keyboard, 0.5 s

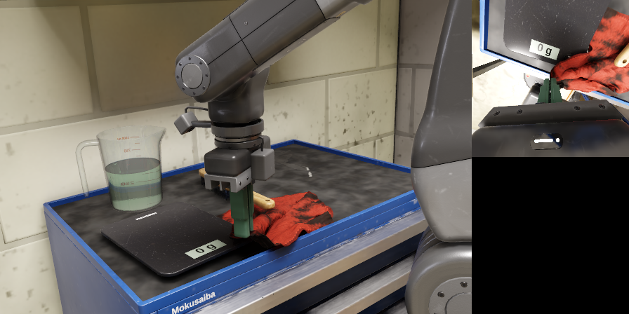R -5 282 604, 0 100 -1, 46 0 89, 2. Camera 343, -2 28 96, 100 6 0

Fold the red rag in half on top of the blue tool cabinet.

> a1 f17 s1 z28
